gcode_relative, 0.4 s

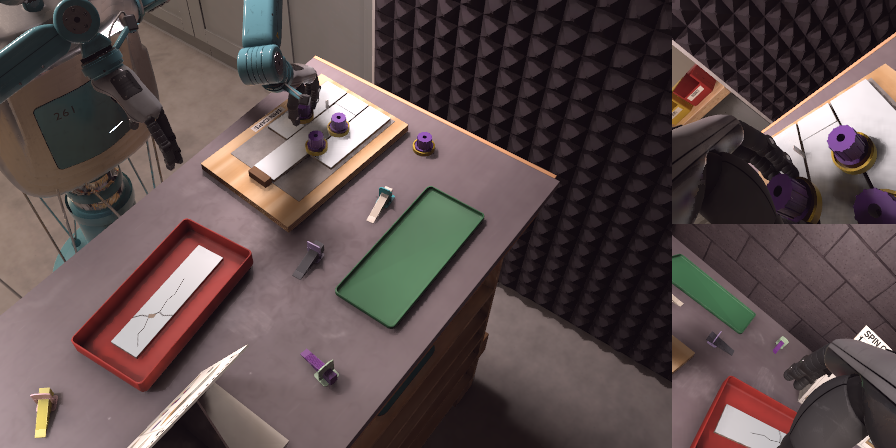R 509 -27 250, 0 0 -100, 100 0 0, 96, tips 15 -12 123, 21 106 124, 4 106 125. L 488 314 76, -1 2 -100, 35 -94 -2, 39, tips 15 -14 124, 24 -67 125, 6 -68 125. Base. Camera 1367 -391 1130, -46 41 -79, 69 72 -3

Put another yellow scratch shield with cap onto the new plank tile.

T2 G91 G1 X-0.5 Y4.7 Z-1.9 A0.0 B0.0 C0.0 S24.2
